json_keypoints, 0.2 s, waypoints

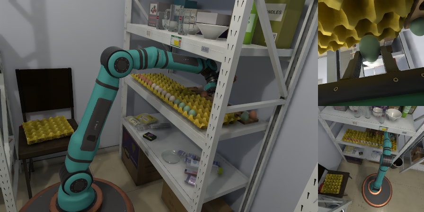R 140 -753 1002, -68 -20 -71, 27 -96 1, 40. Base. Camera -827 -140 1410, 89 -24 -39, -22 -97 10
{"arm": {"points": [221.1, -729.1, 1086.7, 131.4, -724.2, 1001.7, 147.9, -781.9, 1002.2]}, "base": [0.0, 0.0, 0.000]}

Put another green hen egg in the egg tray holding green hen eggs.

{"arm": {"points": [204.1, -670.9, 1087.9, 114.9, -666.3, 1002.7, 130.7, -722.1, 1002.9]}, "base": [-0.2, 0.0, 0.000]}
